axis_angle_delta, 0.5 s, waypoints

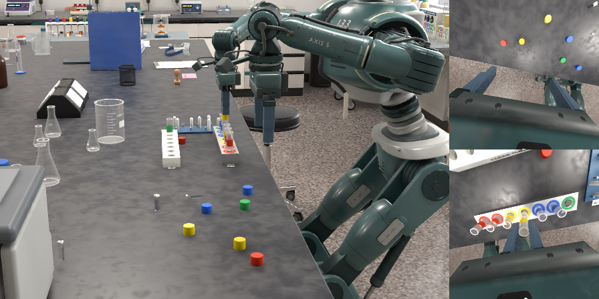R 395 -219 127, -1 0 -100, 0 -100 0, 19. L 387 458 253, 0 -1 -100, -1 -100 1, 110. Base. Camera 600 1770 613, -10 -95 -29, -99 10 0

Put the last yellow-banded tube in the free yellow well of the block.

right position: -0.1 -0.1 -3.9; rotation: -0.50 -0.74 -0.45 0.1; gripper: 1.1
left position: 0.0 0.0 0.0
base: 0.0 0.0 0.0
